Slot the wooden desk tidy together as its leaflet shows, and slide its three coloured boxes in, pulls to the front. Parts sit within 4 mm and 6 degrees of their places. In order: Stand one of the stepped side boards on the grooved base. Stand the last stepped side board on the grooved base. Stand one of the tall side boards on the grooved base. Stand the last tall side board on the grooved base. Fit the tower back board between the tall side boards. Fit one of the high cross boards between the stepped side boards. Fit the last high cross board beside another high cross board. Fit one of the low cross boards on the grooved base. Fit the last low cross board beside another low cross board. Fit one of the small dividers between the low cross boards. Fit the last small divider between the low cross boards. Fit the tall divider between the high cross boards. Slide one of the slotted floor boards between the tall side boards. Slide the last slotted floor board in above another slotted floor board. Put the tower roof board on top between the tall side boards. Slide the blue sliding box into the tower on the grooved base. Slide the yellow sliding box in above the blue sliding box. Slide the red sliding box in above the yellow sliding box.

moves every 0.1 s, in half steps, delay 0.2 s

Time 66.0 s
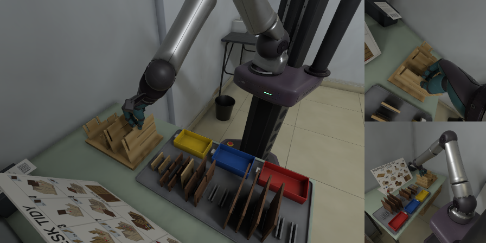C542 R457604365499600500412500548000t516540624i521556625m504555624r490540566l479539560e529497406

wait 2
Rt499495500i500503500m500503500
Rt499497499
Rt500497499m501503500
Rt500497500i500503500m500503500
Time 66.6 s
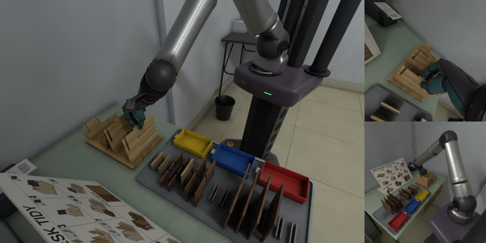C542 R457605365499600500412499548005t515538624i521558625m504557624r490540566l479539560e529497406

Rt499498501m500502501
hold
hold
hold
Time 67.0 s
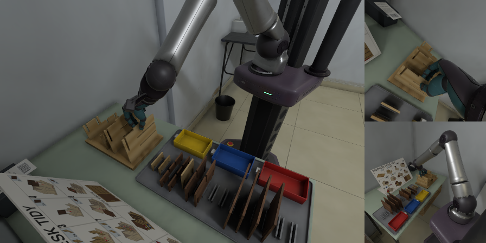C542 R457605365499600500412499548010t514535624i521561625m505560625r490540566l479539560e529497406

hold
R502474502t501497500i502500500m502501500
R504446499
R520420490
R542414475e542466514
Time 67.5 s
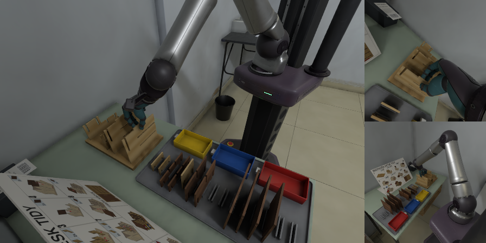C542 R457601365499600500412499548013t515533624i523561625m506561625r490540566l479539560e531496407

R572438453500502502500e540472498
R595470434
R611498423
R616510418502502502500
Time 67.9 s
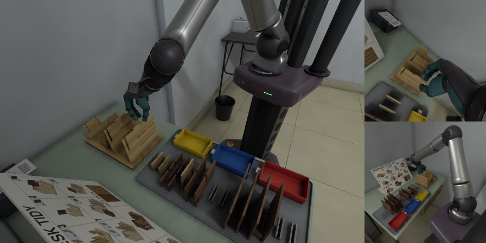C542 R466591359498600500412498548014t515532624i523561625m507561625r490540566l479539560e538490407

R619512420
R619512420e522508449
R619514420500502500500e518512447
R619514420500504500500e517516444
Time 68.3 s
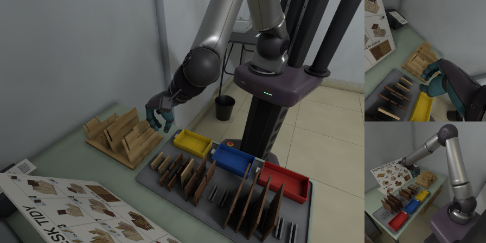C542 R485592345497600501413497549014t515532624i523561625m507561625r490540566l479539560e543490399

R619514420500504502500e519520439
R619514420502502502500
R619512420502502502500
R619512420
